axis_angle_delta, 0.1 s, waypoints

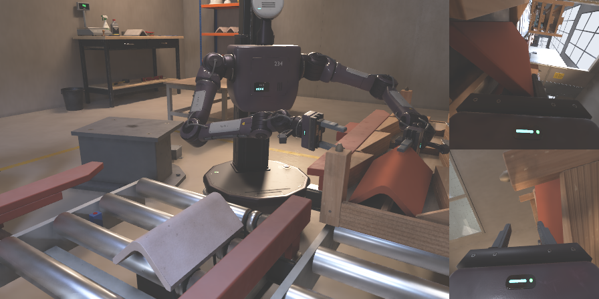R 651 50 630, 84 54 -8, -16 10 -98, 56. L 664 247 572, 58 -81 -11, 10 -7 99, 31. Camera 1549 -482 919, -93 19 -31, 20 98 0

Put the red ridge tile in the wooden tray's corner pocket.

right position: 0.0 0.0 0.1; rotation: 0.48 -0.86 0.20 0.2
left position: -0.1 0.0 0.0; rotation: -0.74 -0.37 -0.55 1.0; gripper: 7.1
